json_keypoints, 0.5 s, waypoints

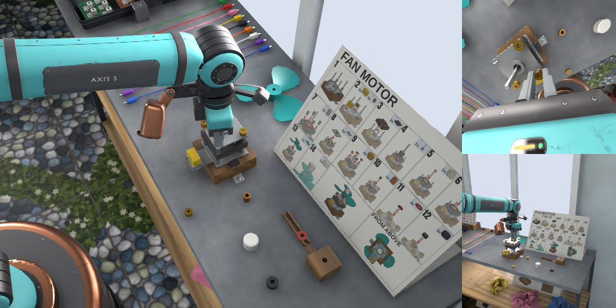R 654 82 140, 0 0 -100, -8 -100 0, 16. Camera 542 -517 926, 13 57 -81, 97 -23 0
{"arm": {"points": [654.7, 82.3, 260.0, 655.5, 99.7, 139.9, 652.8, 64.0, 140.0]}}

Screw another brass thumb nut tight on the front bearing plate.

{"arm": {"points": [654.6, 82.6, 254.3, 654.8, 92.2, 134.2, 653.3, 72.2, 134.3]}}
